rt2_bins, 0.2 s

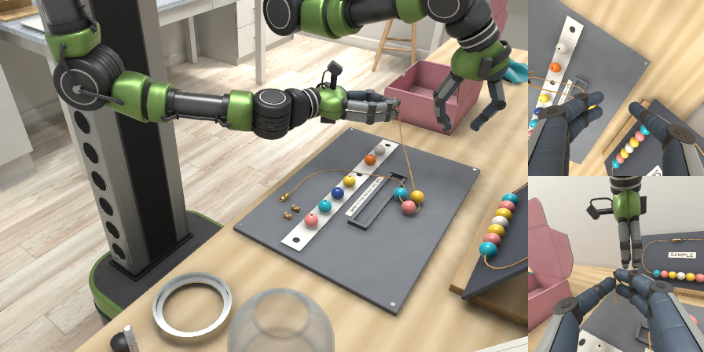R 567 139 142, 89 45 0, 45 -89 0, 0, tips 0 -9 145, 12 7 147, -12 6 147. L 696 166 138, 0 0 -100, 91 43 0, 34, tips 0 26 146, 12 -25 146, -12 -25 147. Base. Camera 824 -615 523, -49 65 -59, 80 60 0

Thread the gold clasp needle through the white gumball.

0 119 139 103 128 129 132 255 128 128 128 128 128 128 128 128 128 128 128 128 128 128 128 187 128 128 128 128 128 128 128 128 128 128 128 128
